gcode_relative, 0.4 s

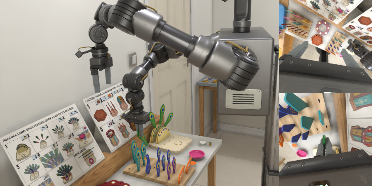R 525 -163 904, -5 -6 -100, 95 -31 -3, 4. L 584 113 1245, 0 0 -100, 0 -100 0, 110. Base. Camera 100 1225 1571, 27 -92 -29, -96 -27 -6

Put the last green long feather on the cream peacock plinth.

T1 G91 G1 X6.4 Y-41.9 Z-14.9 A-14.9 B4.1 C-1.7 S0.0
